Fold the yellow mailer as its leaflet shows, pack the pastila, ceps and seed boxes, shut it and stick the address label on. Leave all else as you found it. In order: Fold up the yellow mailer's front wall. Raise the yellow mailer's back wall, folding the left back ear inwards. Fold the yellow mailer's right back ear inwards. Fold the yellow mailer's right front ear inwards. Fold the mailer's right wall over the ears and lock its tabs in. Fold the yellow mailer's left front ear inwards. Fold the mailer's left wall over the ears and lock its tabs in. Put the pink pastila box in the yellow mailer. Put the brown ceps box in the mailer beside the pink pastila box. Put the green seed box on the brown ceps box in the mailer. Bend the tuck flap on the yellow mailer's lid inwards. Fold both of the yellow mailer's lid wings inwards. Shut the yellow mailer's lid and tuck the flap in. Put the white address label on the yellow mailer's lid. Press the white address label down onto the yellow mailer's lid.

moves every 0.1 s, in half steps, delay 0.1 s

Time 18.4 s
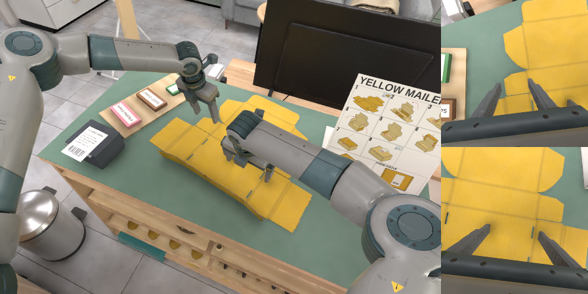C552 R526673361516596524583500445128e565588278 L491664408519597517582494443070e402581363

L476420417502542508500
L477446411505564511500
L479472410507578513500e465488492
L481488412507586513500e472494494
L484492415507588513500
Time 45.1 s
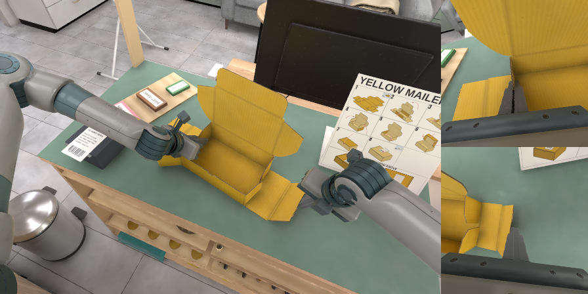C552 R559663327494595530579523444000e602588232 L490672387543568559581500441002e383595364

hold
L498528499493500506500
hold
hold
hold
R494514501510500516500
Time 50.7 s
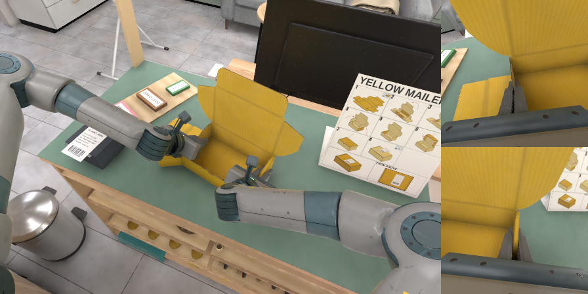C552 R540670356547557567582500443010e569585274 L490672387543568559581500442002e385595364

R501536506504500499507
hold
hold
hold
hold
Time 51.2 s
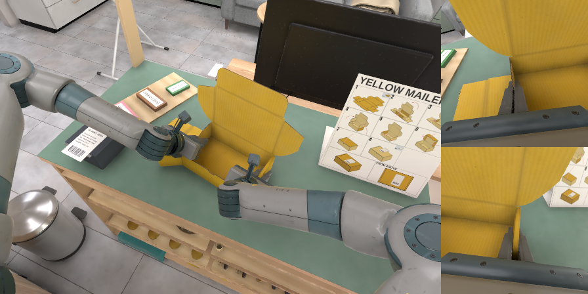C552 R540672356545562565582500443010e569585274 L490672387543568560581500442002e385595364

R502520510e485518516 L499508494491502506540
R502512510e487514513 L502490491488502509540
L516486480472500521540
R504510507 L532482470458498531540e568438500
L547480454446496540533e601438503
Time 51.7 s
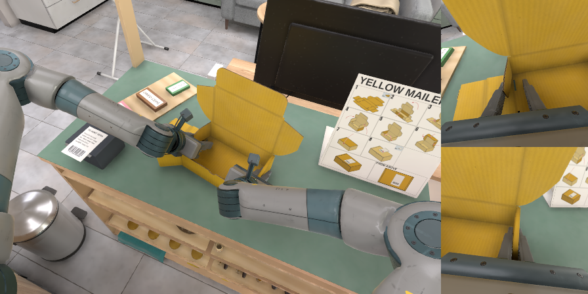C552 R540672356544562565583500444010e569584273 L490672386540573555581500441044e386592364

L555482444440496543500
L568488447447498535500
L579494459461498526500
L582500481477500514500
L576504499
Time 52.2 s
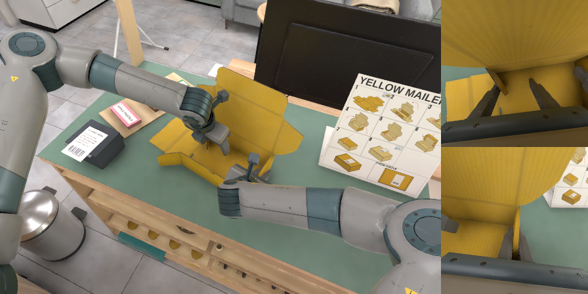C552 R540672357544562565582500443010e569583274 L501669378518595526582500443077e407582364

L555506507497500503500
hold
hold
hold
hold
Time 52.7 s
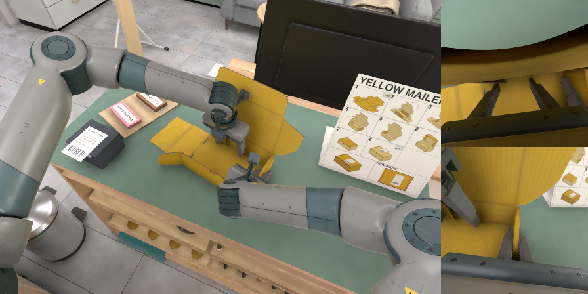C552 R540672357545562565582500443010e568583274 L511670378514597521582500443077e419583364

L488470495500500500460e486478495
L472440488500500500460
L447412486503500497460
L425406487505500497464
L403412496509500494500
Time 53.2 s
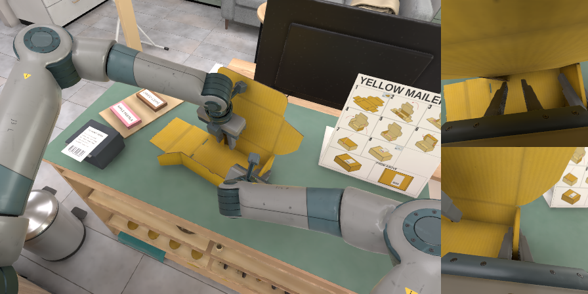C552 R540672357545562565582500443010e569583274 L507661377515596523582500443022e415579363

L385422501510500491500e364472483
L373436493505500488500
L367452478497502488500
L367474458483502488500
L370492438472504486500
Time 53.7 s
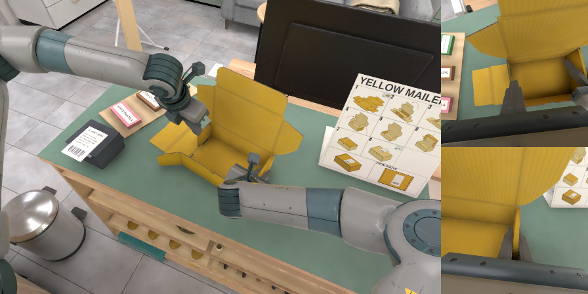C552 R540672357544562565582500443010e569584273 L483647375523594526582496443000e387574359

L373506425464504486500e342562457
L380518418459504485500e351570451
L401540421460504487500
L430566430467504489500
L469588448476502495500
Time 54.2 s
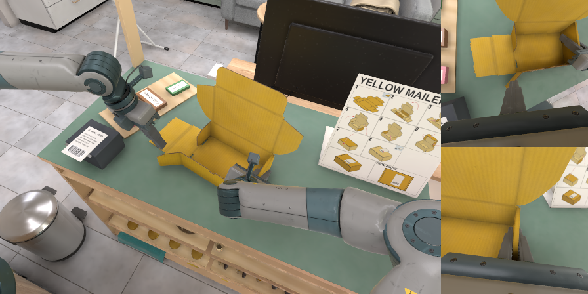C552 R540672357544562565583500444010e569583273 L459650361533594503579474445000e355586351

L502598467
L522596491
L528586512e532516523
L519556545e523512517
R504510501510502491500 L509526574e519502512
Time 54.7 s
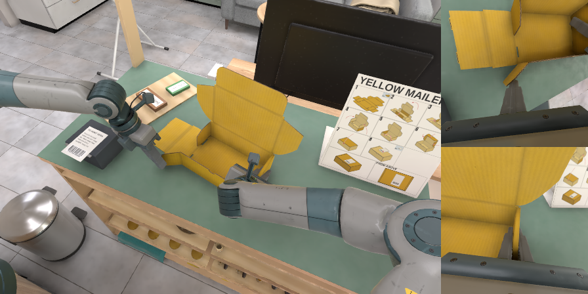C552 R540672357544562565583500444010e569583273 L460668357534594495578469446000e353595351

L517504590502500500500e528496516
L534494593502500501500e554486526
L562490578505500503500e581480536
R505512503 L584490558505500505500e598474540
L597492526506500507500e610472540
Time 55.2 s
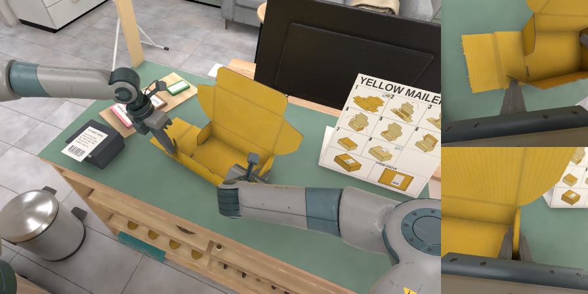C552 R540672357545562565582500443010e569583274 L466669374533594495578470446000e361593355

L602494496506498507500e609470534
L595496465508498506500e599470526
L582498439507500504500e587472519
L560500424507500504500
L539498421505500505500
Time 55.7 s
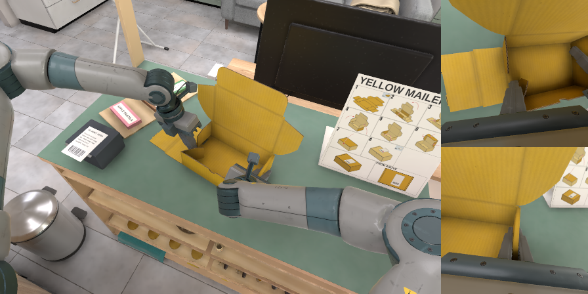C552 R540672357545562565582500443010e568583274 L484668371529596499580476445000e381587362

L517476451
L500448492503500503500
L485422530510500506500
L468410555519500510500e488450482
L449412570528498516500e482444477
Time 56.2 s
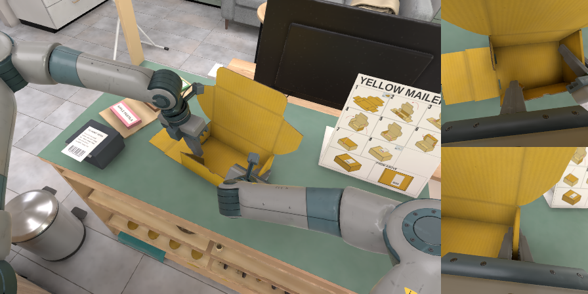C552 R540672357544562565583500444010e569583274 L486661366525597504581481444000e386582362

L431424580533498519500e474452477
L418454587526498516500e460476481
L411482593515498513500e445504486
L407506594506498509500
L407518592499500506500
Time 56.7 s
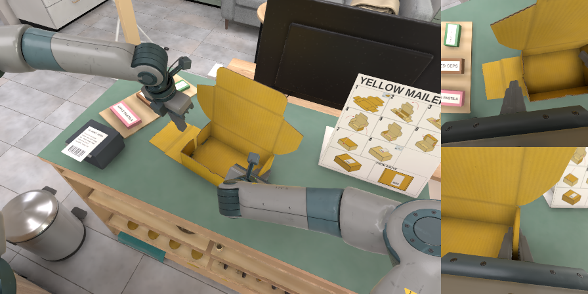C552 R540672357544562565583500444010e569584274 L472650383516597520582498443000e379575358

L406524590497500507500
L410528587495500505500e455536494
L418544579e464536496
L431564566497500503500e475536500
L455578544
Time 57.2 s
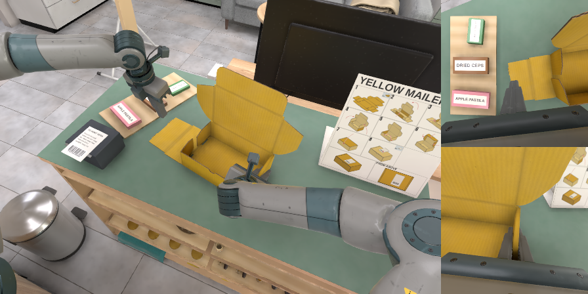C552 R540672357544562565583500444010e569583274 L454656400513598517582499443000e368582356

L479576524500500502500
L492556508
hold
hold
L501500498
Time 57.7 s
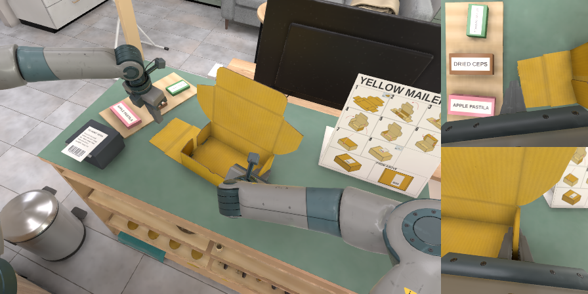C552 R540672357544562565583500444010e569583273 L449668405512598517582500443000e366588357

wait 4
L501498498
hold
hold
R504510501511502495500 L498516499500498500500
L495534497
R504510501514502497500 L495542497
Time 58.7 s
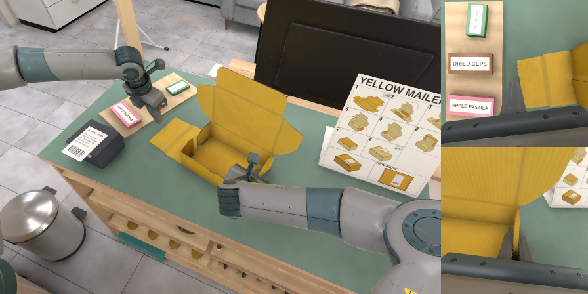C552 R540672357544562565583500444010e569584273 L449668405512598517582500443000e366588357

R505508503514502497500 L499536496500498500500
L505522495
L512510491
R505510503511502495500 L516504488
L520502487
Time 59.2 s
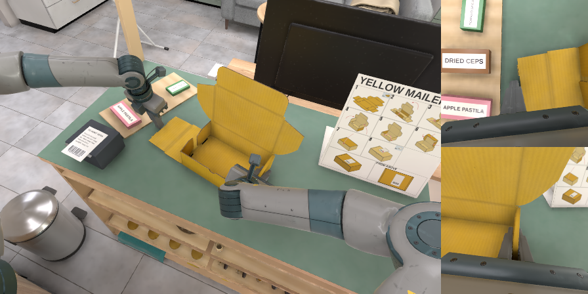C552 R540671357543561566582503444010e570584273 L449674404512598517583500444000e366591357

L518496488497500497500
L514488490494500493500
L514478490490500486500
L516466488490502482500e482498492
L524454482486502477500
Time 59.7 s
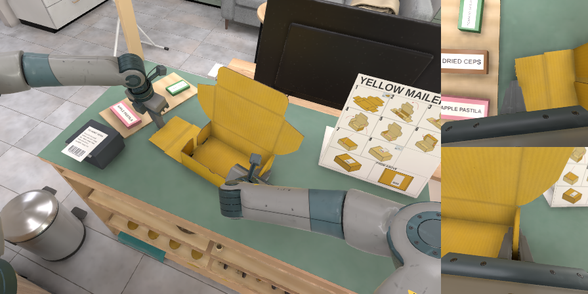C552 R540672357543562566582503443010e570584273 L451673403514598515583496445000e366591358

L533446476484502475500
R503510503508500492500 L546446467481500472500
R501510504507500488500 L555452462481500474500
L546470467487500478500
L532488478
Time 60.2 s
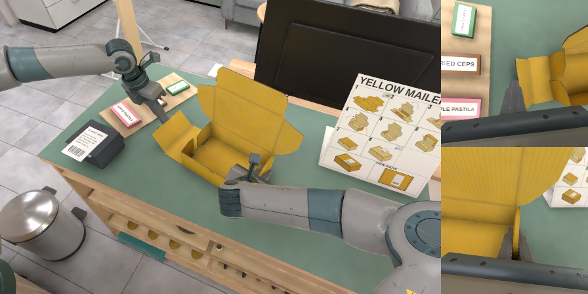C552 R540672357544562565582501443010e570584273 L457663399530595505581477446000e362590356

hold
hold
hold
hold
L505514495488500482500
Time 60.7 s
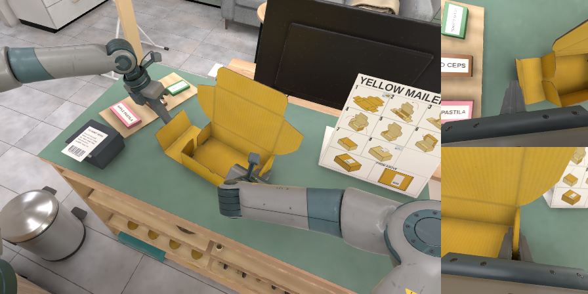C552 R540672357544562565583500443010e569584273 L460662397534594503580473446000e362591356

L508522492478500468500
L510512489472500461500
L516486488478500466500
L523458484490500482500e495498497
L532442480499500496500
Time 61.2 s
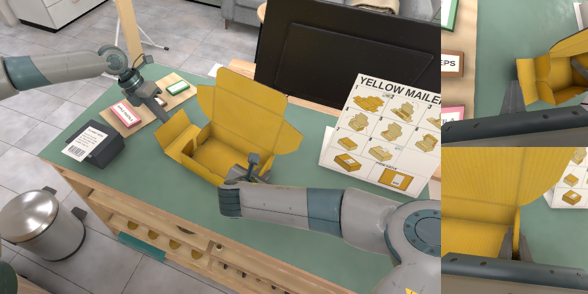C552 R540672357544562565583500444010e569584273 L462663396551586491573451451000e357598354

R502510501 L541436474507500511500
L544440471512500518500
L546446469516500523500
L543454471518500524500
L532468478
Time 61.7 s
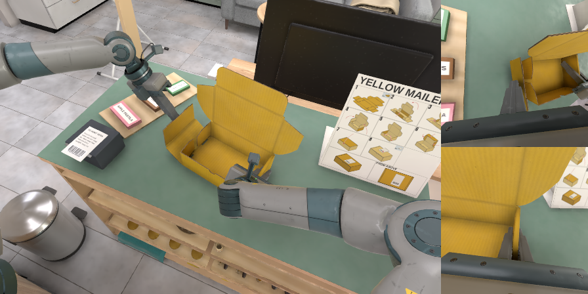C552 R540672357544561565583500444010e569584273 L469652391544590496576460449000e362590356

hold
hold
hold
hold
hold
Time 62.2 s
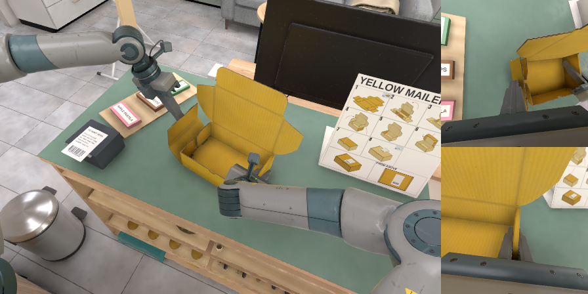C552 R540672357544562565583500444010e569584273 L472649389538592500578467447000e368585357

hold
L503500497
hold
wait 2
L524504482500500500540
L547510466498500499540e533490511
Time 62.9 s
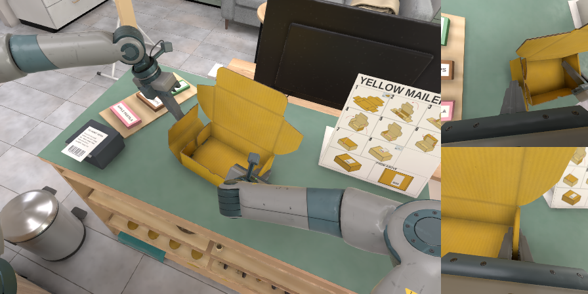C552 R540672357544562565583500444010e569584273 L472649389538592500578467447000e368585357

L563520454498500499540e544490514
L564530456500500500540e549490515
L553542463504500507532
L539550472512500516500
L521560485526500533500
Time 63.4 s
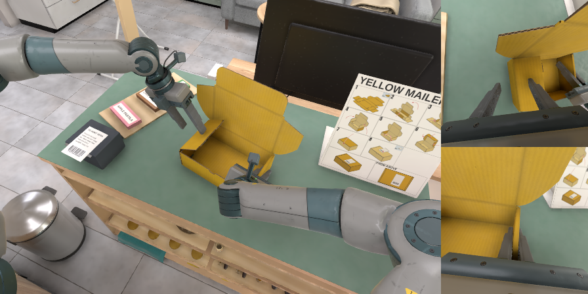C552 R540672357544561565583500444010e569584273 L483653382538592500578467447072e375583359

L509562496541498542500
L506554509554496528500e583454503
L508542517563494504500e543470498
L514530523563498481500e502496500
L521522528562500467500e482546510
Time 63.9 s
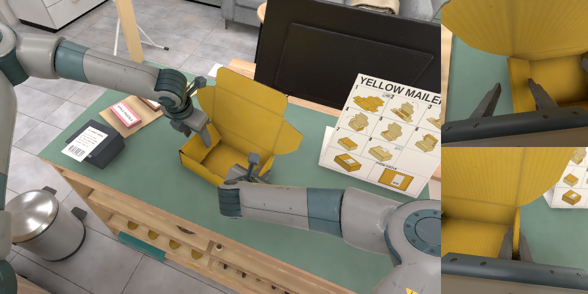C552 R540672357544562565583500444010e569584274 L486664381521594526583497445072e390576361

L529514534561502461500e474596521
L532508540560500459500e477618524
L531502542558500459500e486614520
L524498531544500469500
L515496519526500481500
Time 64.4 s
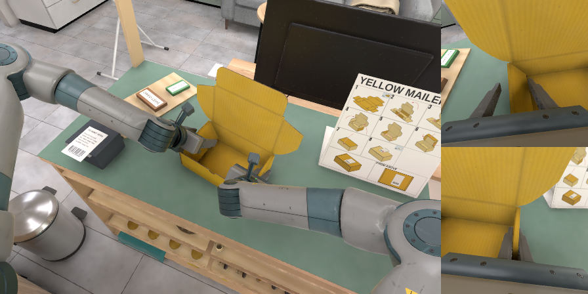C552 R540672357544562565583500444010e569584273 L491668388541568561583500444072e386591364

L506496509
hold
hold
hold
L500500500502500500460
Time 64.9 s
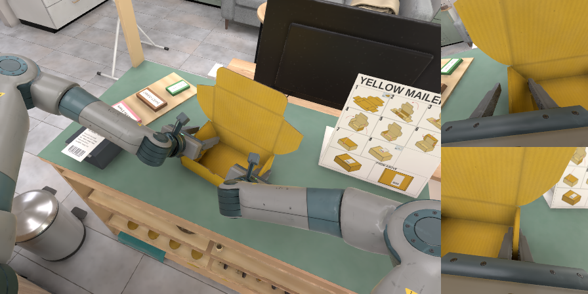C552 R540672357544561565583500444010e569584273 L492668390546558568583500444072e385597365

L500502500502500500460
L500506500500500500460
L499508502500500502475
L499508502
L501508498
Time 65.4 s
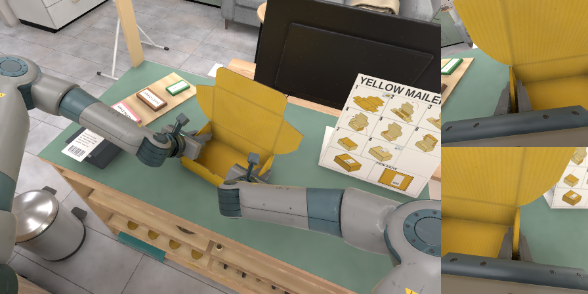C552 R540672357544562565583500444010e569584273 L492668391546557568583500444011e385597365

L501508498500500500500
L501508498500500500497
hold
hold
hold
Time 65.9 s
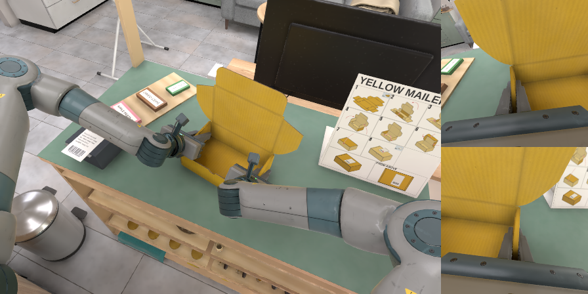C552 R540672357544562565583500444010e569584273 L492668391546557568583500444009e385598365

L503518497
L503530497
L503540497
L503550497
L503550495
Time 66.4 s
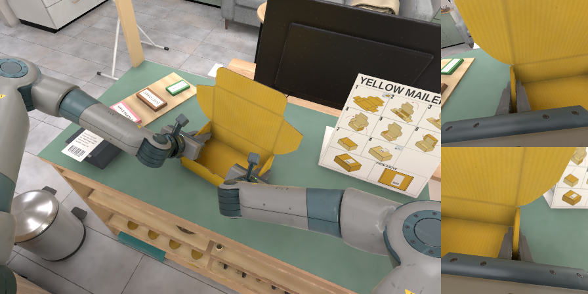C552 R540672357544561565583500444010e569584274 L492669391546556569583500444009e385599365

hold
hold
L504536499
hold
hold
